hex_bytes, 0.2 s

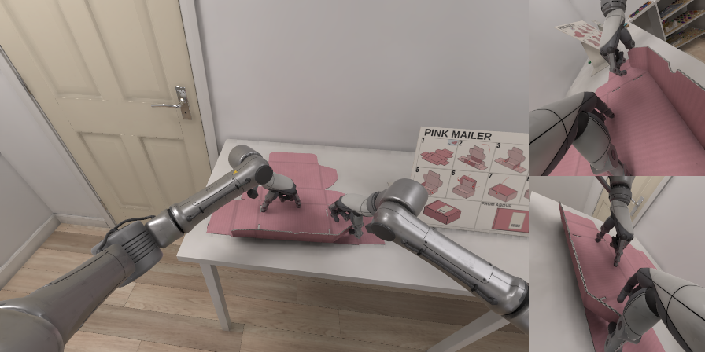R 237 617 453, 1 100 0, -57 1 82, 23, tips 15 23 123, 17 78 124, 6 47 80, -11 43 71. L 56 629 538, 0 100 1, -98 0 -19, 71, tips 9 8 133, 14 -110 135, 7 -47 79, -11 -44 70. Base. Camera 644, 0 67 74, 100 0 0

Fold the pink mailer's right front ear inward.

8A395D7E880D84342EC8E800800800800800800800800800800800800800800800800800800586800800800800800800800800800800800800800800800
